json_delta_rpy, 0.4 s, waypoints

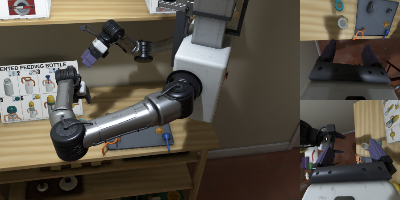R 496 27 453, 49 61 -62, 50 -78 -37, 94. L 476 152 338, 0 -37 -93, -94 -33 13, 72. Base. Camera -95 1052 1253, 21 -72 -66, -95 -32 5

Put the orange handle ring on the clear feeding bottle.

{"right": {"position": {"x": -0.1, "y": -0.1, "z": -0.4}}, "left": {"position": {"x": -69.7, "y": -27.6, "z": -148.0}, "rotation": {"roll": -8.1, "pitch": -7.2, "yaw": -15.3}}}
